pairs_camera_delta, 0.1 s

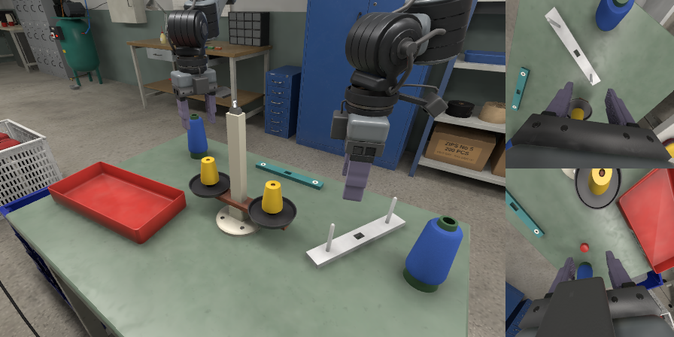R -137 -122 687, 0 85 53, -82 30 -48, 60. L 166 20 450, 1 85 52, -26 51 -82, 60. Base. Camera 1171, -1 -85 -52

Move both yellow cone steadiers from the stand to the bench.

R: position x=+15 y=+27 z=-42 rotation rx=-0.2 ry=+0.1 rz=-0.2 | L: position x=-49 y=-10 z=+18 rotation rx=+0.1 ry=-0.1 rz=+0.2 | base forward=+0 left=+0 turn_left=+0.0
